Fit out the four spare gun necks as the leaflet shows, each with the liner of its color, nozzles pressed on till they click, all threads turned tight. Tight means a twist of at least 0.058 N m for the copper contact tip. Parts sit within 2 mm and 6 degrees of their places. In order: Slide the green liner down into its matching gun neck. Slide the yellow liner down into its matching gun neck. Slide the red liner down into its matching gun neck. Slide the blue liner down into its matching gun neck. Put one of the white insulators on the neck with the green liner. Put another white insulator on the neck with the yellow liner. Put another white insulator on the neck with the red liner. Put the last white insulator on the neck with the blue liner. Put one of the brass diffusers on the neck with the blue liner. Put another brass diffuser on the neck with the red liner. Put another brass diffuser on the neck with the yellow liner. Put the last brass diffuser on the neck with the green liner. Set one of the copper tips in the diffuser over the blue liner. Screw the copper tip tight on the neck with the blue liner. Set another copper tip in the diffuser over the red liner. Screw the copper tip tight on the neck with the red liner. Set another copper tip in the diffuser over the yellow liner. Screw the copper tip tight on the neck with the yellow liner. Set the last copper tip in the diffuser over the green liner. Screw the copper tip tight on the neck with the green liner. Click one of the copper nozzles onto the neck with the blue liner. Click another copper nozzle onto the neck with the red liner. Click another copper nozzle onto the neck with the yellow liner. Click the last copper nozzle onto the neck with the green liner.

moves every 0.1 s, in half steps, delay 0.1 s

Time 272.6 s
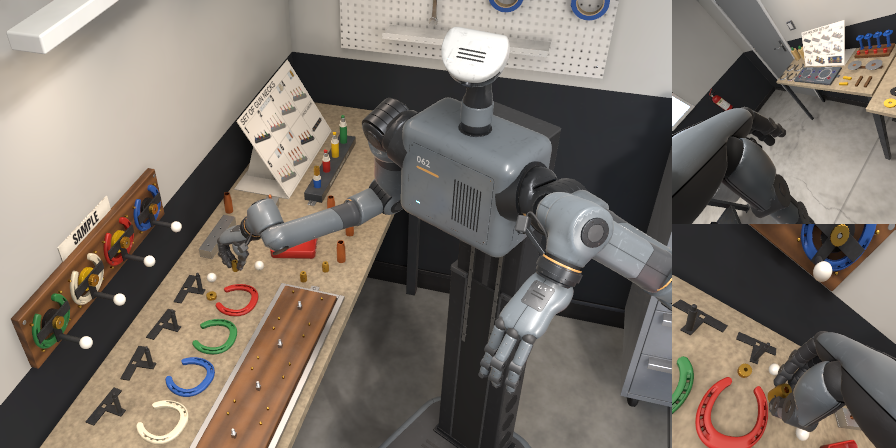C539 R428836625499600500414499551010t517532623i525561624m506557625r487542557e532799650 L564726442500600501569500572096t517513622i529394623m506393625r482393621e648734483

R516474574501476499500e537458560
R504474573500476500500
R498474568499476499500
R498484541500486500500
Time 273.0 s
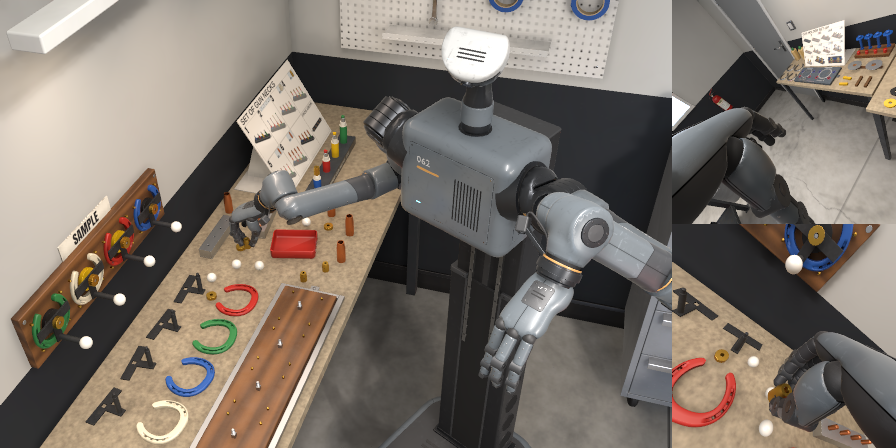C539 R433831641500600500406499535010t517533623i525561624m506557625r487542557e542790663 L564726442500600501569500572096t517513622i529394623m506393625r482393621e648734483

R499494513500496500500
hold
hold
hold
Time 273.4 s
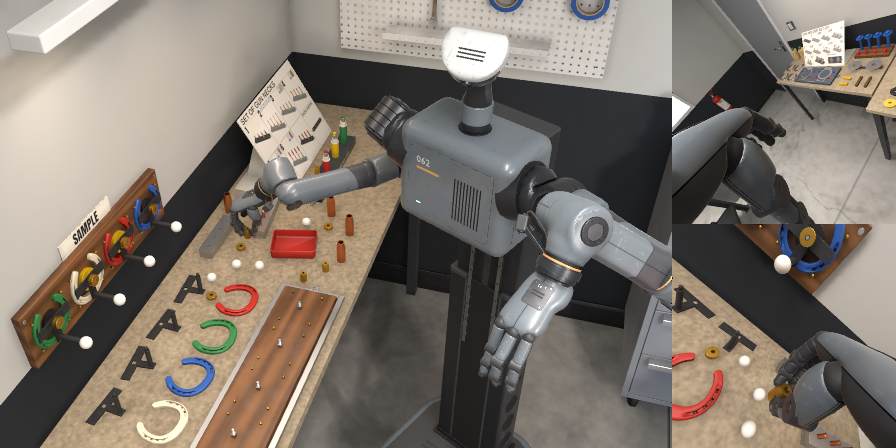C539 R433828646500600500404500528010t517533623i525561624m506557625r487542557e543787667 L564726442500600500569500572096t517513622i529394623m506393625r482393621e648734483

hold
B498500503
B494500511
R501500501 B487500524
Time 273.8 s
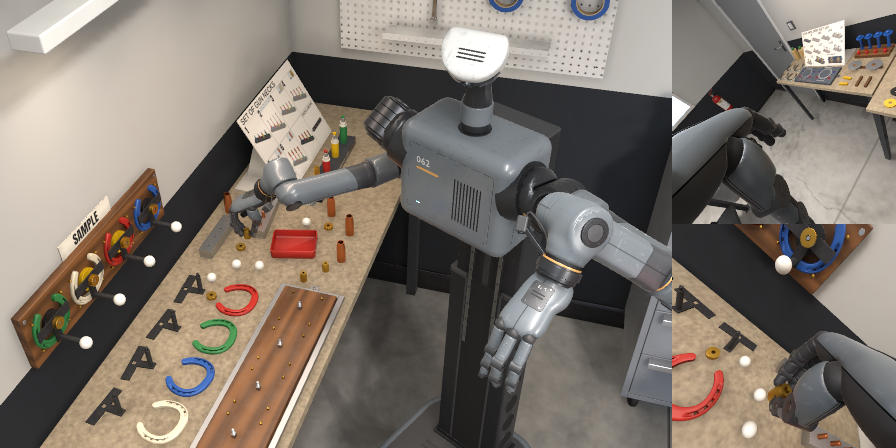C539 R433828646500600500404500528010t517533623i525561624m506557625r487542557e543787667 L564726442500600501569500572096t517513622i529394623m506393625r482393621e648734483

R503498500 L506498503 B480499537
L512496505 B474499548
B468498555
R503498503 L506498505 B464498562
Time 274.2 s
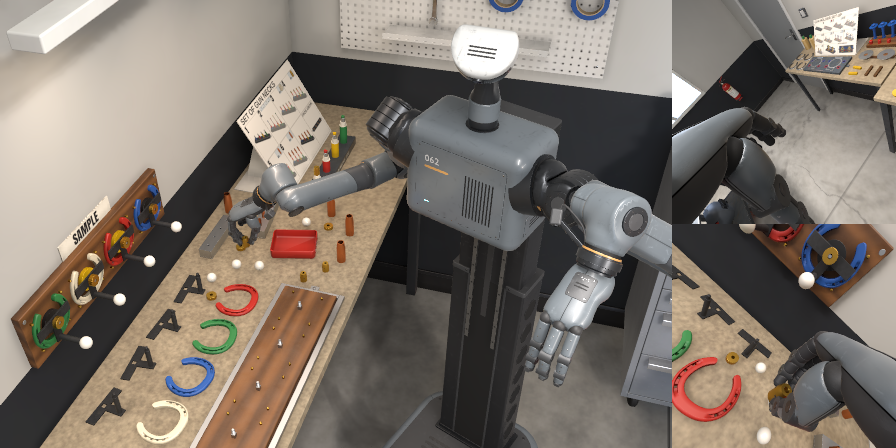C539 R433829636500600500402500518010t517533623i525561624m506557625r487542557e541787669 L585726447500600501561499579096t517513622i529394623m506393625r482393621e665734497

B460498569
B458497573
L500498503 B458497576
B458497575
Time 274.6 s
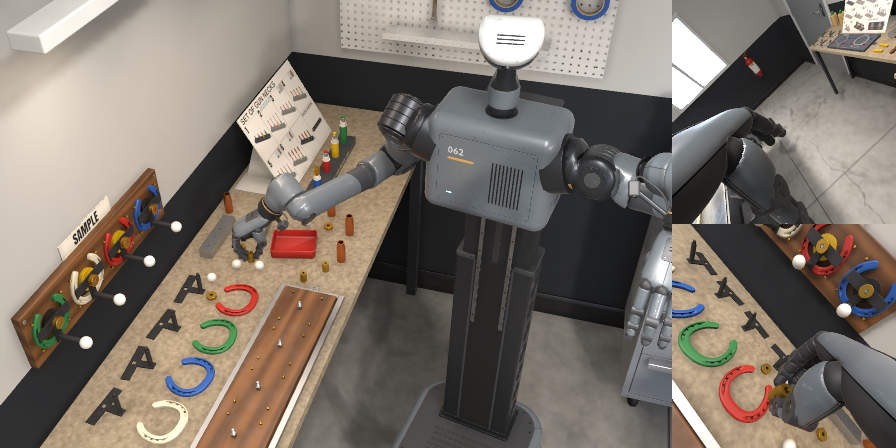C539 R439828619500600500400500498010t517533623i525561624m506557625r487542557e537787673 L627726466500600501544499590096t517513622i529394623m506393625r482393621e693734531

B458497572
B461497568
R497502500 B465498562
B469498553
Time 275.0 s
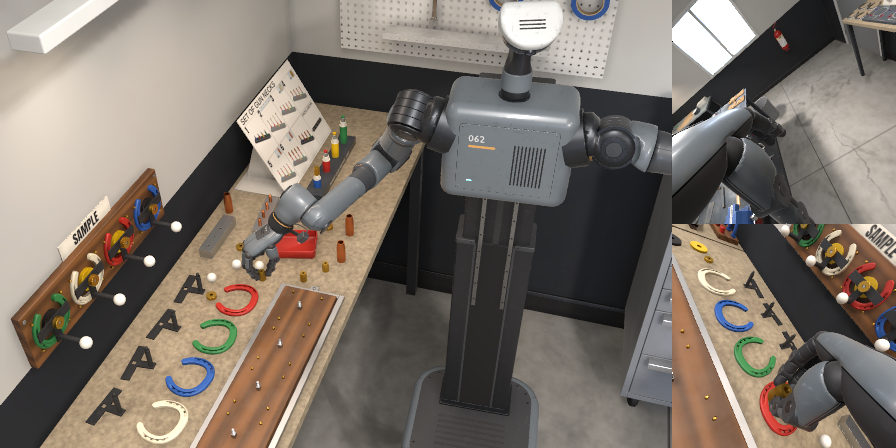C539 R448828601500600500403500475010t517533623i525561624m506557625r487542557e531787676 L666726495500600500522500598096t517513622i529394623m506393625r482393621e716734573

L494502495 B474499544
R497502497 B480499535
R499500499 L497502494 B487499523
R499500499 B494499512
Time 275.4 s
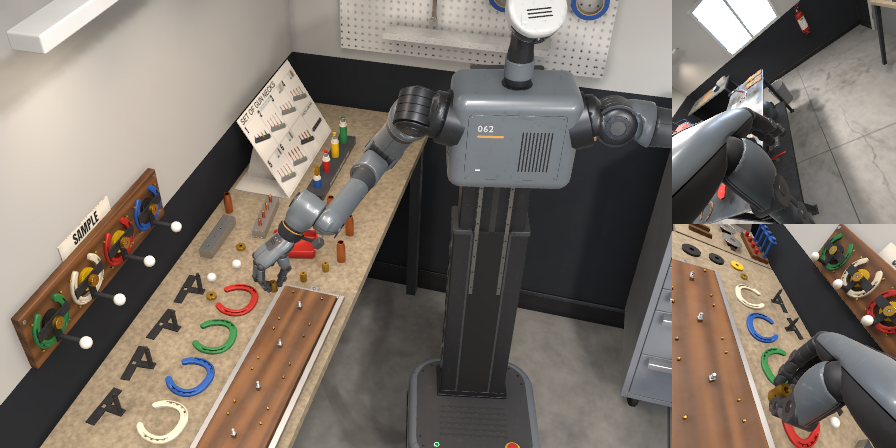C539 R455828592500600500408500462010t517533623i525561624m506557625r487542557e527787678 L686726518500600500508500600096t517513622i529394623m506393625r482393621e725735601

R499502499t500513496i499492498r500501499 L497502492 B499499500
B500499490
L497500494 B500499481
R499500501 B500499471
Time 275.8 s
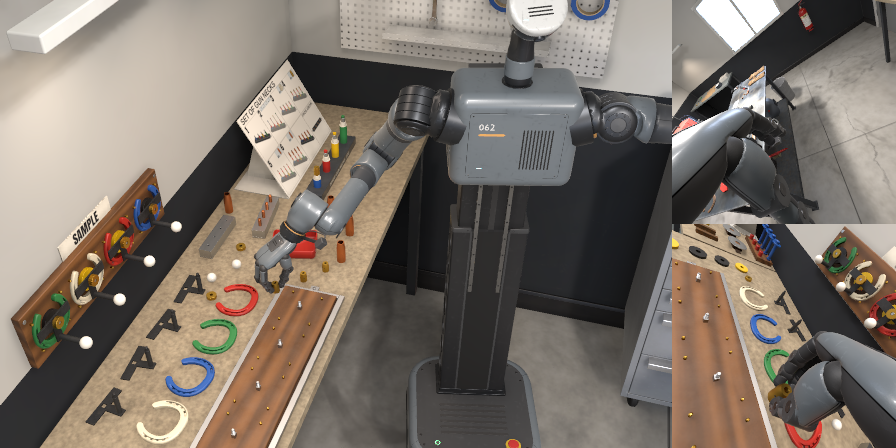C539 R456829593500600500408500461010t517532623i525561625m506557625r486543556e527787679 L687726519500600500507500600096t517513622i529394623m506393625r482393621e725734604

R497498506 L499498504 B500499462
B500499454
L496500499 B500499447
B500499440
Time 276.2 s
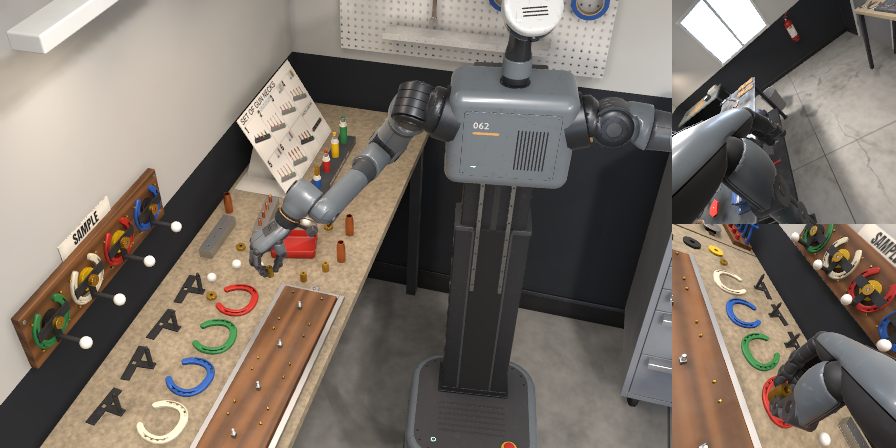C539 R451828610500600500404500471010t517532623i525561625m506557625r486543556e531787687 L672726511500600500518500598096t517513622i529394623m506393625r482393621e720734590

R500502500 B500499433
B500499428
R500500503 L499498501 B500499425
B499499422
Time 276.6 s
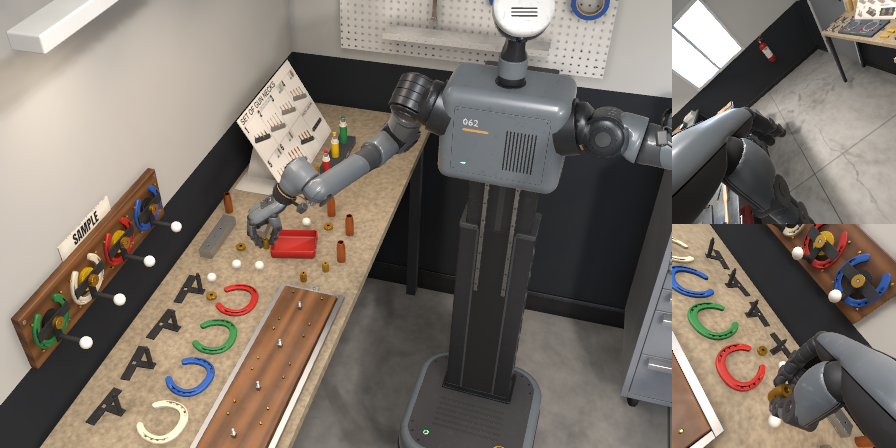C539 R447829639500600500400500491010t517532623i525561625m506557625r486543556e541787700 L644726498500600501537500593096t517513622i529394623m506393625r482393621e707734568

B499499419
B499499418
B499499418
B499499420
